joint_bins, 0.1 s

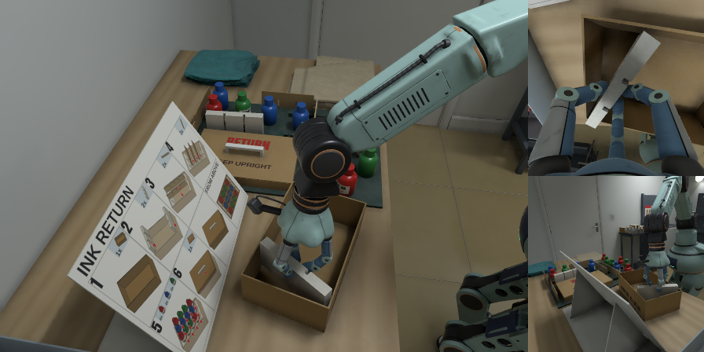R joints -44 46 75 3 48 144, 432 466 101, 1 16 -99, -21 -96 -16, 19, tips 0 -21 146, 11 11 145, -11 11 144. Torso joints 297. Base. Camera 245 845 732, 41 -60 -69, -83 -55 -1

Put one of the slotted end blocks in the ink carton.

128 129 127 128 127 117 7 128 128 128 128 128 128 128 128 128 128 128 128 128
